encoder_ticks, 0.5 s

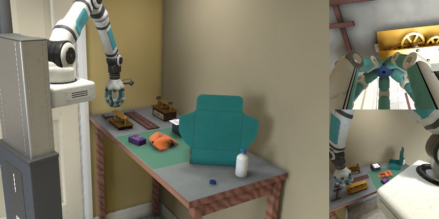R joints -27 44 103 0 33 -167, 528 240 103, 0 0 -100, -97 -25 0, 20, tips 0 -18 145, 16 -5 145, 11 14 145, -11 15 145, -17 -6 145. Torso joints 803. Camera -653 -1302 663, 69 67 -29, 70 -71 2
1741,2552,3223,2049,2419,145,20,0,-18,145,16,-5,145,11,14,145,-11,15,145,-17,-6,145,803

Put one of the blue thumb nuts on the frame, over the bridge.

1742,2565,3220,2052,2407,140,5,0,-13,143,9,-3,142,7,6,141,-8,8,141,-9,-3,141,803
